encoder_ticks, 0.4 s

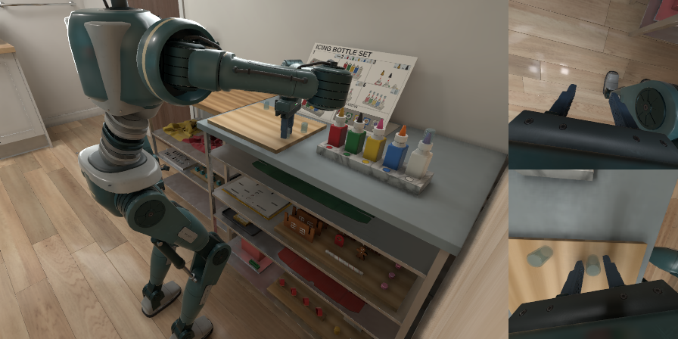R joints 80 56 -90 112 -98 85 130, 418 -236 896, -1 0 -100, -96 -27 1, 36. L joints 26 40 -117 74 -162 28 -86, 144 290 462, -1 0 -100, -1 -100 1, 61. Torso joints 394. Base. Camera -311 -790 1309, 61 59 -53, 70 -71 1
2958,2683,1025,3318,938,3011,3532,36,2348,2508,722,2888,207,2367,1064,61,394,0,0,2048

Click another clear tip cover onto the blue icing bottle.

2959,2683,1026,3318,939,3012,3532,13,2348,2508,722,2888,207,2367,1064,61,394,0,0,2048
